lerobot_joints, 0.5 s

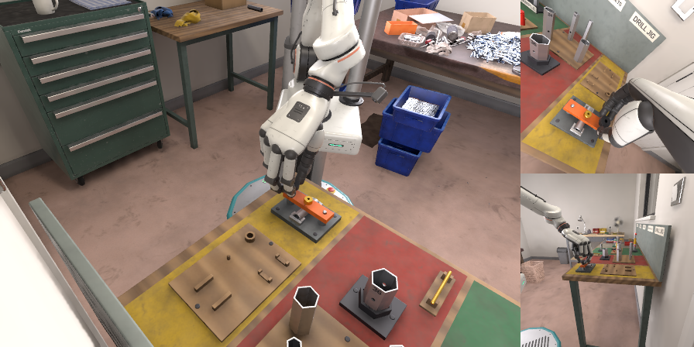R joints -7 -7 130 -53 41 60, 542 -10 75, -1 0 -100, 83 -55 -1, 24, tips 22 43 177, 34 88 179, 9 89 178, -14 57 94, -30 55 84. Torso joints 430. Base. Camera 1096 -1 556, -76 -12 -64, -17 99 2
{"j1.pos": -7.2, "j2.pos": -6.8, "j3.pos": 129.5, "j4.pos": -52.8, "j5.pos": 41.3, "j6.pos": 60.1, "grip.pos": 17, "thumb_x.pos": 21.5, "thumb_y.pos": 43.1, "thumb_z.pos": 177.1, "index_x.pos": 33.8, "index_y.pos": 87.6, "index_z.pos": 178.7, "middle_x.pos": 8.8, "middle_y.pos": 88.7, "middle_z.pos": 177.9, "ring_x.pos": -14.2, "ring_y.pos": 57.0, "ring_z.pos": 93.7, "little_x.pos": -30.1, "little_y.pos": 55.4, "little_z.pos": 84.4, "t1.pos": 429.7, "forward.pos": 0.0, "left.pos": 0.0, "turn_left.pos": 0.0}

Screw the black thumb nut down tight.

{"j1.pos": -7.3, "j2.pos": -6.6, "j3.pos": 129.4, "j4.pos": -53.5, "j5.pos": 42.0, "j6.pos": 61.4, "grip.pos": 3, "thumb_x.pos": 25.7, "thumb_y.pos": 83.8, "thumb_z.pos": 160.1, "index_x.pos": 30.2, "index_y.pos": 65.0, "index_z.pos": 170.0, "middle_x.pos": 8.2, "middle_y.pos": 69.8, "middle_z.pos": 169.0, "ring_x.pos": -14.1, "ring_y.pos": 56.9, "ring_z.pos": 86.3, "little_x.pos": -29.3, "little_y.pos": 56.7, "little_z.pos": 77.1, "t1.pos": 429.7, "forward.pos": 0.0, "left.pos": 0.0, "turn_left.pos": 0.0}
